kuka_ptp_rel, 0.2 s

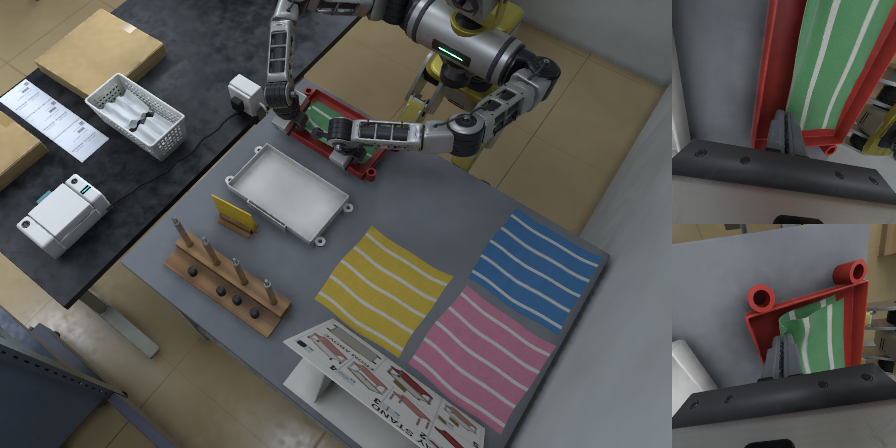R joints 111 42 -121 85 -61 93 -57, 439 -258 28, -34 -2 -94, -94 -4 34, 3. L joints 98 -5 -101 57 121 -93 -28, 431 -67 28, -34 -2 -94, -94 -3 34, 2. Torso joints 238. Base. Camera 1097 405 1236, -35 -29 -89, -62 78 -1

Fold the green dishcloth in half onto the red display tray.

R: PTP_REL {A1 -0.26, A2 -0.16, A3 -0.02, A4 -0.37, A5 -0.08, A6 -0.10, A7 -0.20}
R: GRIP(5.8)
L: PTP_REL {A1 -0.36, A2 -0.23, A3 -0.02, A4 -0.93, A5 0.02, A6 -0.34, A7 -0.65}
L: GRIP(5.7)
